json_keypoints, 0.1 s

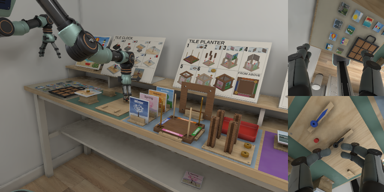R 464 -467 852, 0 0 -100, -86 -52 0, 21, tips 0 -20 129, 12 19 131, -12 18 131. L 625 160 1045, 0 0 -100, 0 -100 0, 126, tips 0 75 145, 12 -74 147, -12 -74 147. Base. Camera -519 -833 1207, 92 24 -31, 26 -96 4
{"right": {"points": [464.7, -467.7, 971.9, 481.9, -456.5, 851.9, 446.6, -477.9, 851.9], "thumb": [0.0, -19.9, 129.3], "index": [11.5, 18.7, 131.0], "middle": [-11.5, 18.2, 131.1]}, "left": {"points": [625.5, 159.7, 1164.8, 625.3, 86.8, 1044.7, 625.3, 232.9, 1044.9], "thumb": [0.0, 75.2, 145.4], "index": [11.5, -74.1, 146.5], "middle": [-11.5, -74.1, 146.5]}, "base": [0.0, 0.0, 0.000]}

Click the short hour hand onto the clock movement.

{"right": {"points": [463.6, -466.8, 966.4, 481.3, -456.5, 846.4, 445.6, -477.4, 846.5], "index": [11.5, 18.3, 131.0], "middle": [-11.5, 17.5, 131.1]}, "left": {"points": [625.3, 159.5, 1165.0, 625.1, 86.6, 1044.9, 625.0, 232.7, 1045.1]}, "base": [0.0, 0.1, 0.000]}
